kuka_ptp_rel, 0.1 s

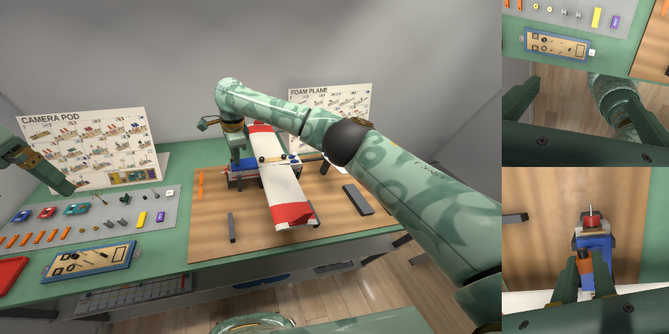R joints 89 3 -78 59 116 -117 -7, 568 -15 174, -1 0 -100, 98 18 -1, 18. L joints 138 74 -109 122 155 -126 93, 365 343 329, 0 0 -100, 0 -100 0, 110. Torso joints 326. Base. Head -8 46. Camera 150 -10 563, 69 -10 -72, -14 -99 0

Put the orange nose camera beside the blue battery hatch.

R: PTP_REL {A1 -0.02, A2 0.14, A3 0.02, A4 0.18, A5 0.02, A6 0.01, A7 0.03}
R: GRIP(0.1)
L: PTP_REL {A1 0.04, A2 -0.11, A3 0.01, A4 0.06, A5 0.04, A6 0.03, A7 0.13}
SET_base({forward 3.8, left 17.4, turn_left -1.79})
